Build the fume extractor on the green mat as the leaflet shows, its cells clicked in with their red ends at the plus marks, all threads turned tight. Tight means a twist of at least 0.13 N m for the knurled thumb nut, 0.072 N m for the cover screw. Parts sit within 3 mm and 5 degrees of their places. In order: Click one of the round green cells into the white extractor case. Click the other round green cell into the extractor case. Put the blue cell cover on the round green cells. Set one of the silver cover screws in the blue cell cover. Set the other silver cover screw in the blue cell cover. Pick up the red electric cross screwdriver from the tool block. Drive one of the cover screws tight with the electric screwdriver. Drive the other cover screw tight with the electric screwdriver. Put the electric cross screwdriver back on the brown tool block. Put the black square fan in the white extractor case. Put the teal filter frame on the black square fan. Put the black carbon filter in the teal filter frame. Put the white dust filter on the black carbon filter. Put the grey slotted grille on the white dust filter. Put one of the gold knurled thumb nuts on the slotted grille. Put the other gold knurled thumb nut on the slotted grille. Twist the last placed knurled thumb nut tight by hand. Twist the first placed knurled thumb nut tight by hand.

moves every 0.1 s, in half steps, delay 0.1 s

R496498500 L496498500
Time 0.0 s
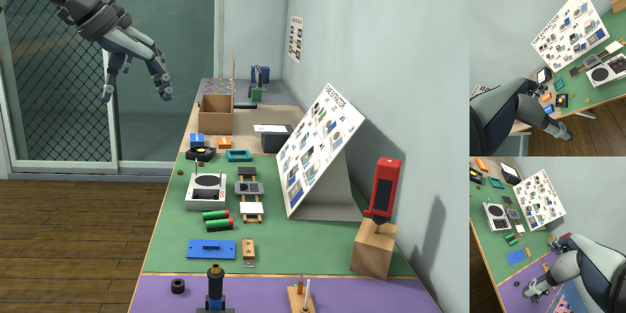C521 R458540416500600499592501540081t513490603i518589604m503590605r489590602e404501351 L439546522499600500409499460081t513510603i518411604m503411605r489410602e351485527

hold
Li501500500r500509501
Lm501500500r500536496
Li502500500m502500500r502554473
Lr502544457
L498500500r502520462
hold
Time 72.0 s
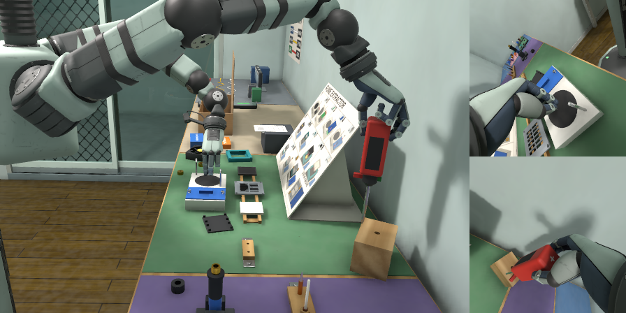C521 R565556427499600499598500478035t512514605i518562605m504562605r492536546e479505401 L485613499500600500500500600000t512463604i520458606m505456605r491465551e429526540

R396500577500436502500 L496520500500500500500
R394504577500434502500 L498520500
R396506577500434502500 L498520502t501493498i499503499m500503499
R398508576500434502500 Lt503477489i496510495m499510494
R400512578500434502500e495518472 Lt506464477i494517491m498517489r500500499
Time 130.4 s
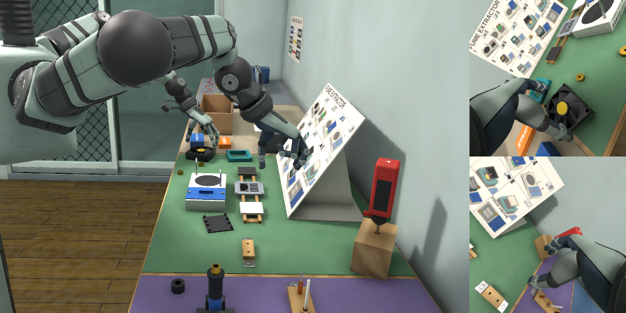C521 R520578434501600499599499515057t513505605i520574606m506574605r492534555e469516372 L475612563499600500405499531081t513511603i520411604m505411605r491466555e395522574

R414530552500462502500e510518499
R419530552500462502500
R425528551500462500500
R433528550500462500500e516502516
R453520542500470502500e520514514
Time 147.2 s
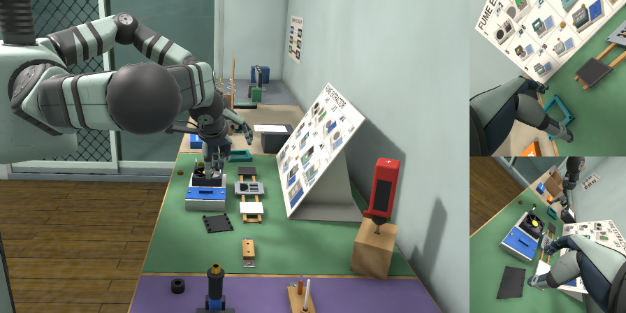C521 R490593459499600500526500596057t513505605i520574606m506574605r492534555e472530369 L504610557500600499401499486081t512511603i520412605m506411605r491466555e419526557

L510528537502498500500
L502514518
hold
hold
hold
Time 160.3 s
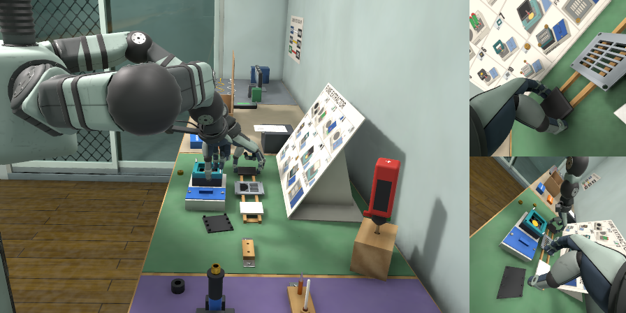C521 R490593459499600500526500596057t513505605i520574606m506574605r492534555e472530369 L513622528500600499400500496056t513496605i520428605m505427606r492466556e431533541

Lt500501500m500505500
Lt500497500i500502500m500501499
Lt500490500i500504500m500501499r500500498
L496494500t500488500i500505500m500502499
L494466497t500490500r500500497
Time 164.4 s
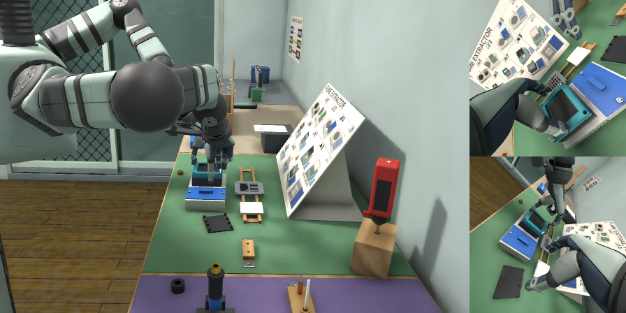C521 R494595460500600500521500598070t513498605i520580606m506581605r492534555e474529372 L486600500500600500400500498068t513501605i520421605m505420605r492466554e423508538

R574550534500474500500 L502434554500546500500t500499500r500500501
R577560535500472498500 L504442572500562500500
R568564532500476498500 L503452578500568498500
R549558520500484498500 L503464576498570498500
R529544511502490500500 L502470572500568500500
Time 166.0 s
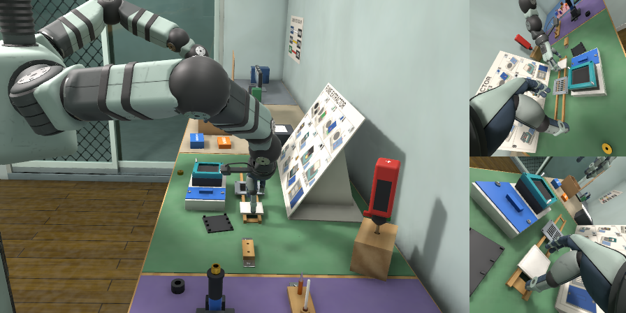C521 R514618468500600499498501600070t513498605i520580606m506581605r492534555e487531393 L488584527500600499432500573066t513500605i520421605m505421605r492466555e407508559

hold
R496504500
hold
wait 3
R498496502
hold
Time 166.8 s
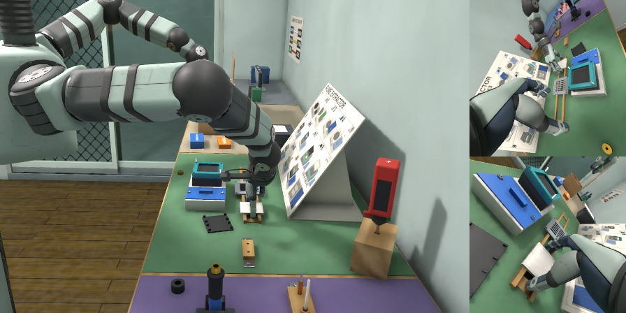C521 R514621468500600499498501600070t513498605i520580606m506581605r492534555e488532394 L488584527500600499432500573066t513500605i520421605m505421605r492466555e407508559

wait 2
Rt500502500i500497500m500497500
Rt500503500i500496500m500495500
Rt500503500i500496500
Rt500503500i500496500m500495500
Rt500503500i500496500m500495500
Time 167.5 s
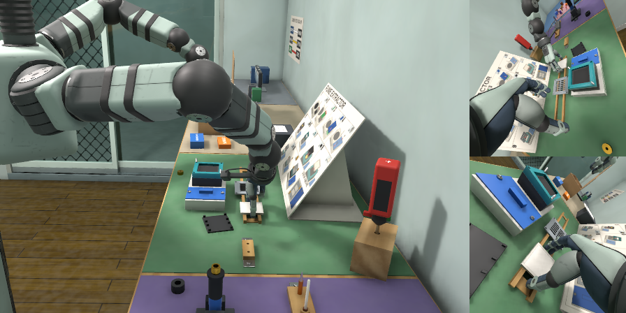C521 R514620468500600499498501600062t513501605i520576606m506576605r492534555e488532394 L488584527500600499432500573066t513500605i520421605m505421605r492466555e407508559

Rt500503500i500496500m500495500
Rt500503500i500496500m500495500
Ri500496500m500495500
Rt499498500i500496500m499500500
Ri500496500m500501500
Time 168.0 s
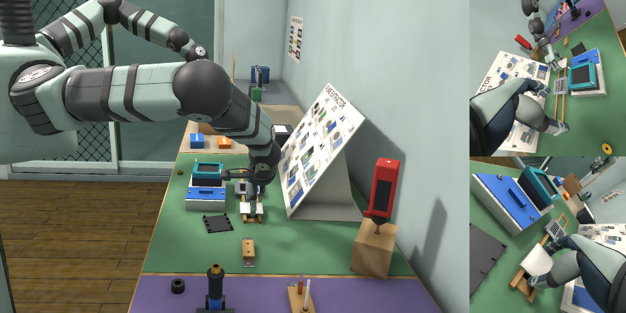C521 R514620468500600499498501600055t513503605i520570606m505570605r492534555e488532394 L488584527500600499432500573066t513500605i520421605m505421605r492466555e407508559

Rt500504500i500500499m500498500
Rt501510500i500499500m500495499r500500498
R496484500t501511500e500504498
R494458503i500496500m500495499r500500497e495490491
R485436512
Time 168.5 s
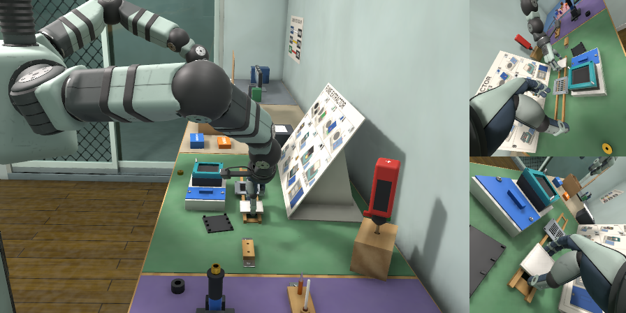C521 R514617468500600499498501600053t513504605i520570605m505570605r492534553e487531392 L488584527500600499432500573066t513500605i520421605m505421605r492466555e407508559

R471424528m500494499r500500498
R455430546500502500500r500500498
R442442557
R435458564r500500498
R434470568
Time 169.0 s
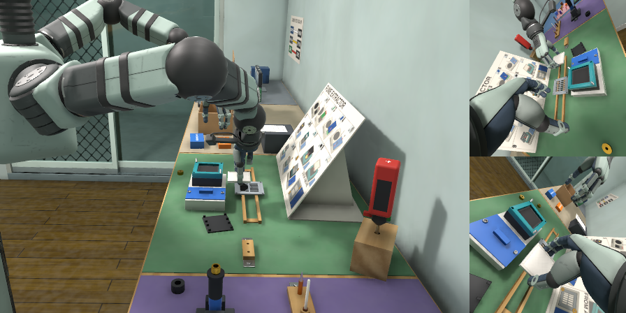C521 R503601480500600499499501600053t513504605i520570605m505569605r492534550e486523395 L488584527500600499432500573066t513500605i520421605m505421605r492466555e407508559

R432484570r500501498
R430498571
R435508562500502500500e511498563
R449514548r500501498e510508553
R467514530
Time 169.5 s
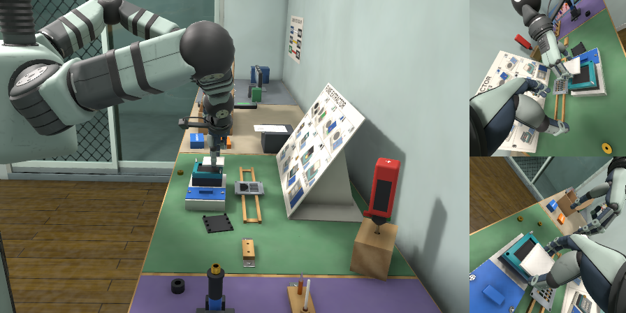C521 R487601497500600499500501600053t513504605i520570605m505569605r492535548e489520410 L488584527500600499432500573066t513500605i520421605m505421605r492466555e407508559

R486506514
hold
R498498498
hold
R498504500
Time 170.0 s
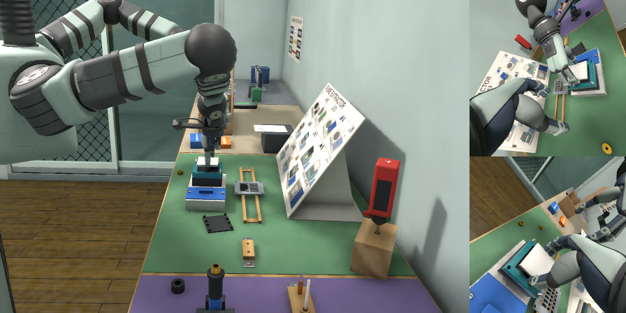C521 R485602499500600499500501600053t513504605i520570605m505569605r492536547e489520413 L488584527500600499432500573066t513500605i520421605m505421605r492466555e407508559

R500512502
R500516502
R500514500
R498510498
R498504498502500500500
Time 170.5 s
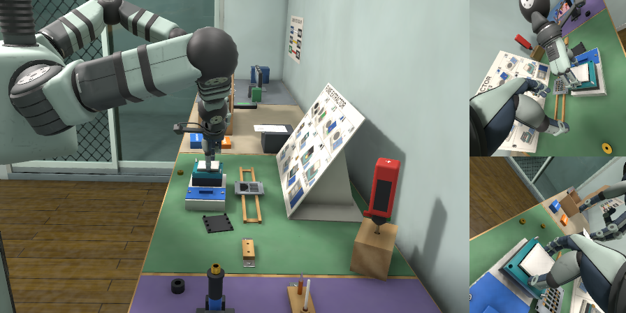C521 R485605499500600499500501600053t513504605i520570605m505569605r492536547e490522414 L488584527500600499432500573066t513500605i520421605m505421605r492466555e407508559

hold
hold
Rt500506500i499497500m500497500 L492506517
R498500500t500502500i500499500m500499500 L488512534
Rt500499500i500501500m500501500 L486518538
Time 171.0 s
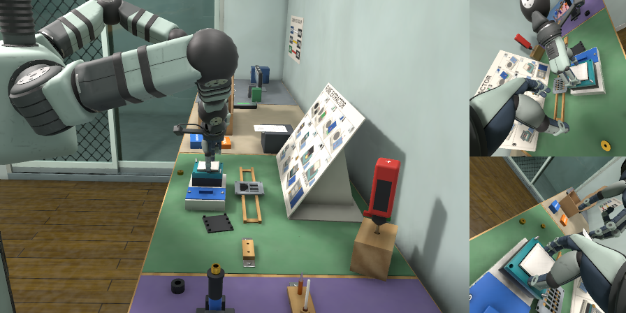C521 R485605499500600500500500600053t513503605i520570605m505569605r492536547e490522413 L486586530500600499432500573066t513500605i520421605m505421605r492466555e406509560

R498496500 L487516530
R498482498i500501500 L492510517
R504466498t500499500i500502500m500501500
R524470497500498500500t500497500i500503500m500503500
R550484498t500493500i500509500m500509500r500499502 L498498498
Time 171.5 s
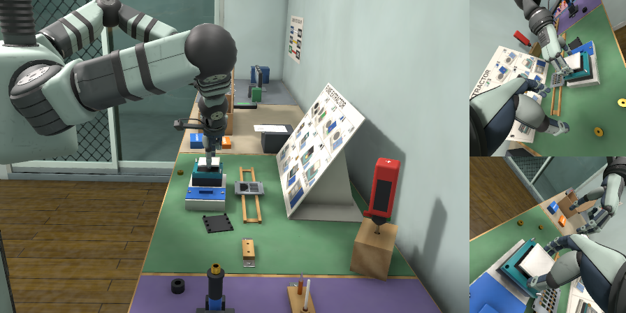C521 R488601499500600500499500600058t513501605i520572605m505571605r492536547e489520412 L485588534500600499432500573066t513500605i520421605m505421605r492466555e405510562

R572508496t500491499i500512500m500512500r500499504
R584528496t500491498i500510500m500513500r500500505
R584546496t500494499i500509499m500511500r500499505
R576552495500498500500i500506499r500499504
R558550495r500499503
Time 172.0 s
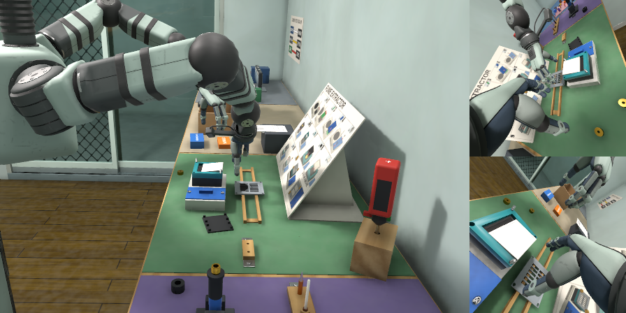C521 R508609498499600499498501600081t513490603i520588605m505589605r492534553e491526415 L485588535500600499432500573066t513500605i520421605m505421605r492466555e405510562

R538542498r500500502
R518524498
R504508498
hold
hold
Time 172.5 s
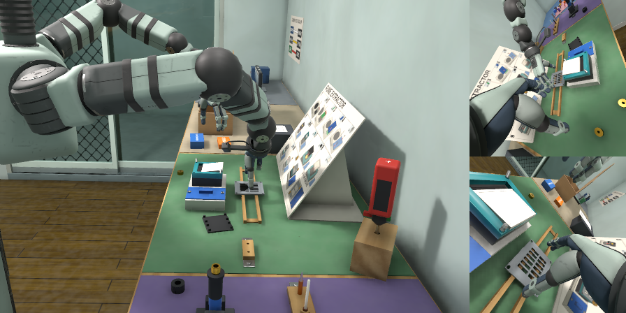C521 R514615498499600499498501600081t513490603i520589604m505589605r492534555e492530417 L485588534500600499432500573066t513500605i520421605m505421605r492466555e405510562

R480482500t500501501i500498501m500498500e499496492
R464466502t500504501i500495501m500495500 L498500500
R448450502500502498500t500505501m500495500
R440446503500504498500t500505501i500495500m500495500
R446450502i500495500m500495500
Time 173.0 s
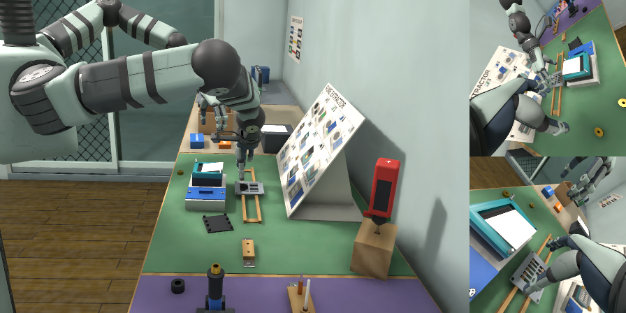C521 R504606498500600500499500600077t513494604i520584605m505584605r492534555e490524413 L485588534500600499432500573066t513500605i520421605m505421605r492466555e405510562

R460464503i500495500m500495500
R478480503i500495500m500495500
Ri500495500m500495500
Ri500495500m500495500
Rt500495499i500495500m500495500
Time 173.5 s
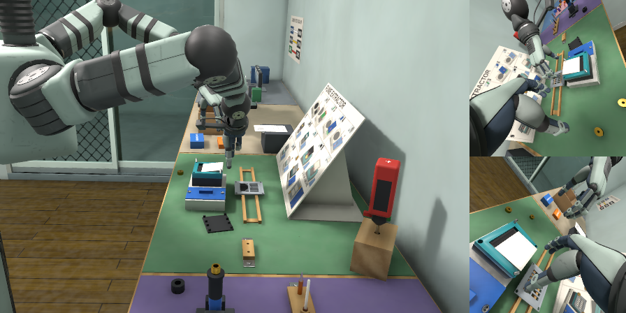C521 R499601499500600499500501600067t513497605i520575605m505576605r492534555e489521412 L485588535500600499432500573066t513500605i520421605m505421605r492466555e405510562

R498498498i500495500m500495500
Ri500495500m500495500
Ri500495500m500495500
R498500498i500495500m500495500
Ri500495500m500495500
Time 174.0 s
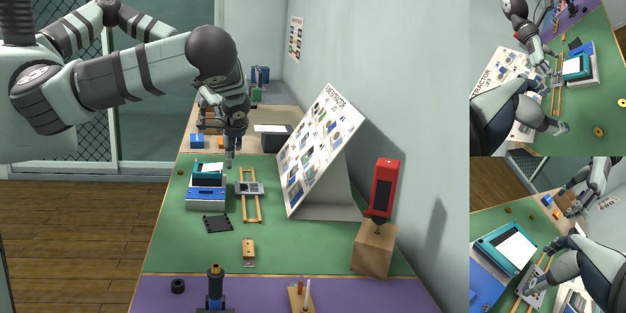C521 R499601498500600499500501600064t513491604i520568605m505569605r492534555e489521412 L485588535500600499432500573066t513500605i520421605m505421605r492466555e405510562

Ri500495500m500495500
R498498498i500495500m500495500
Ri500495500m500495500
Ri500495500m500495500
Ri500495500m500495500
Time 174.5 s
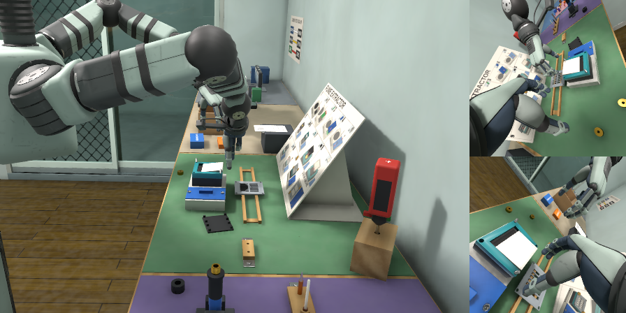C521 R499601498500600499500501600057t513491604i520560605m505561605r492534555e489521412 L485588535500600499432500573066t513500605i520421605m505421605r492466555e405510562

Ri500495500m500495500
R498508500i500495500m500495500
R498518500i500495500m500495500
R494520499i500495500m500495500
R490514499i500495500m500495500
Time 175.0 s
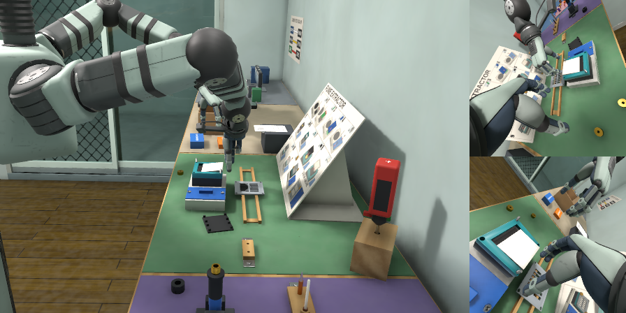C521 R499604498500600499500501600049t513491604i520552605m505553605r492534555e490522413 L485588535500600499432500573066t513500605i520421605m505421605r492466555e405510562

R488506499i500495500m500495500
R486500500t500504501i500499500m500499500
R486498500t500510502i500498499m500498499r500500499
R486498500t500504501i500499500m500498500r500500501
R486498502t500504500
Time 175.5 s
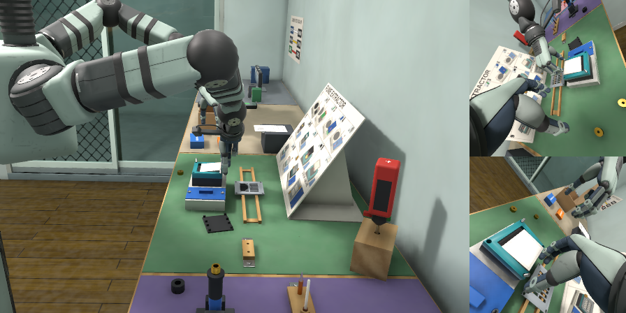C521 R496605498500600499500501600038t513498605i520548605m505549605r492534555e490523412 L485588534500600499432500573066t513500605i520421605m505421605r492466555e405510562

R488498501r500500501
R490498499t500502499
Rt500499500i500499500m500499500
Rt501504501i500497499m500497499r500500498
Rt501508501i499496498m500496498
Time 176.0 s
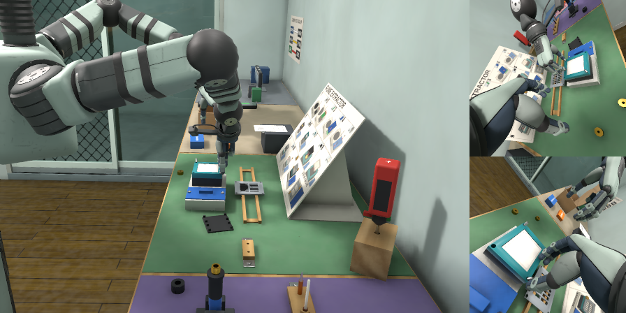C521 R495605498500600499500501600036t512498605i520547605m505547605r492534555e490522412 L485588534500600499432500573066t513500605i520421605m505421605r492466555e405510562

Rr500500497
R498490500500502500500t501506501i500500501m500500499
R496470498t501499500i502516504m501516504r499500500
R494454483500504500500t501491499i502535503m500534504r500500502e493486473
R490452449500510500500t501487498i501539499m500542501r500500503
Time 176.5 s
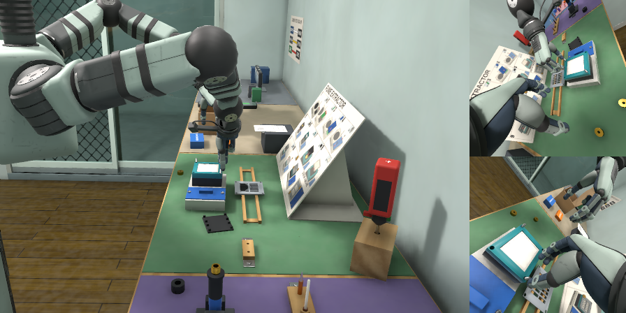C521 R494600497500600499501501600047t512500605i521560608m506559607r491534554e489520410 L485588535500600499432500573066t513500605i520421605m505421605r492466555e405510562

R488462417500516500500i499529496
R486472397500518500500
R487480391500520500500
R485486391500520502500
R484490399498518502500
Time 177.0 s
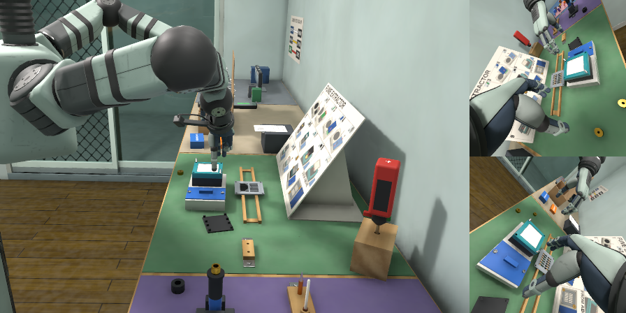C521 R491593471500600500518500598081t512489603i520589604m505589606r491534556e479522382 L485588534500600499432500573066t513500605i520421605m505421605r492466555e405510562

R486496417498516500500
R491500441498512500500
R495500470
hold
hold
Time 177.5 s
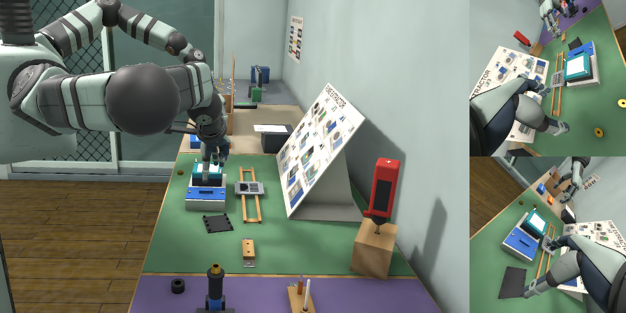C521 R489593458499600500526500597081t512489603i520589604m505589606r491534556e472530369 L485588534500600499432500573066t513500605i520421605m505421605r492466555e405510562

hold
hold
hold
hold
hold
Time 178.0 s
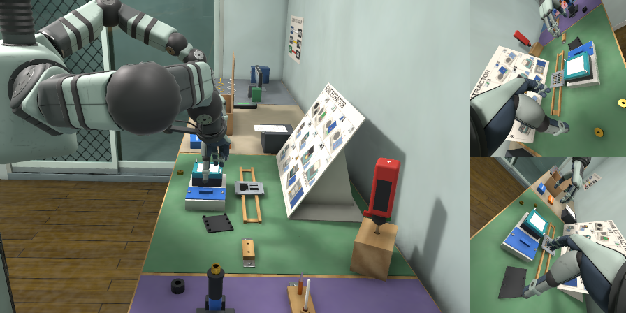C521 R490593458499600500526501597081t512489603i520589604m505589606r491534556e472530369 L485588534500600499432500573066t513500605i520421605m505421605r492466555e405510562

hold
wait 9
R513510525500494498500
R530524553500490498500
R545532577500486500500
R551534589500482500500e556478602
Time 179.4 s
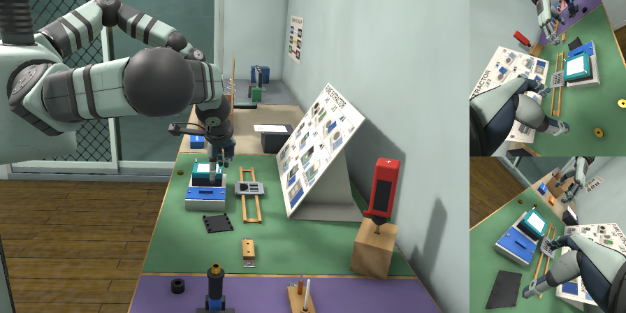C521 R495597468500600499520501598081t512489603i520589604m505589606r491534556e479524380 L485588534500600499432500573066t513500605i520421605m505421605r492466555e405510562

R553534592500480500500e553494609
R551536591502480500500e547510607
R550542587502482498500
R548550581502484498500
R538550568502486498500
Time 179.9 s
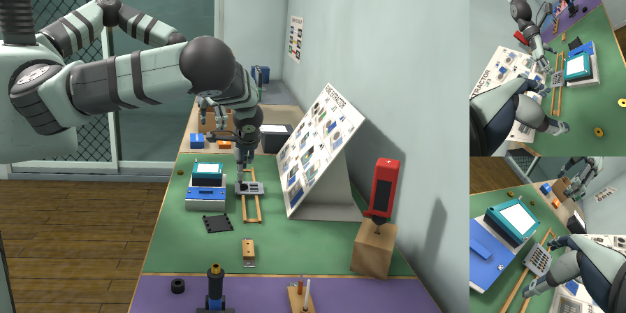C521 R509608491500600499503501600081t512489603i520589604m505589606r491534556e490526408 L485588534500600499432500573066t513500605i520421605m505421605r492466555e405510562

R528542549502490500500
R513524525
R503506508
R500498498500500498500
hold
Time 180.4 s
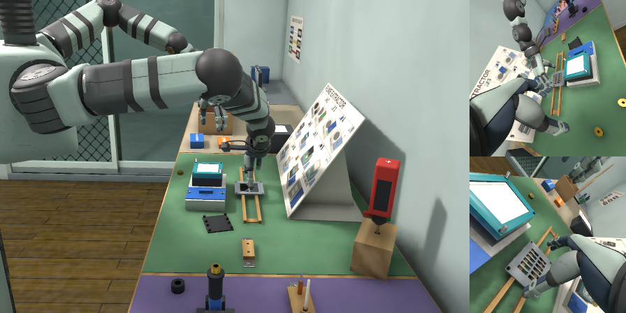C521 R513615498500600499498501600081t512489603i520589604m505589606r491534556e492530417 L485588534500600499432500573066t513500605i520421605m505421605r492466555e405510562

hold
hold
hold
R496500500
R496512500
R498526500
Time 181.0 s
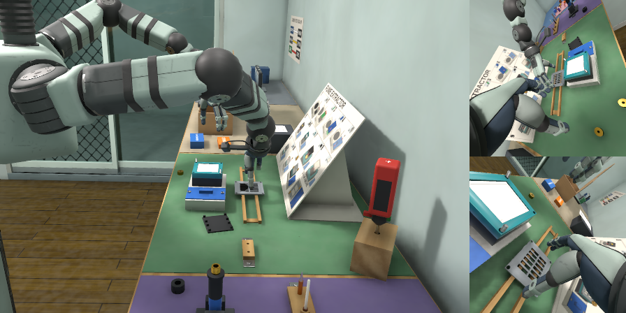C521 R513615498500600499498501600081t512489603i520589604m505589606r491534556e492531418 L485588534500600499432500573066t513500605i520421605m505421605r492466555e405510562

R498532500
R498528500
R498518498
hold
hold
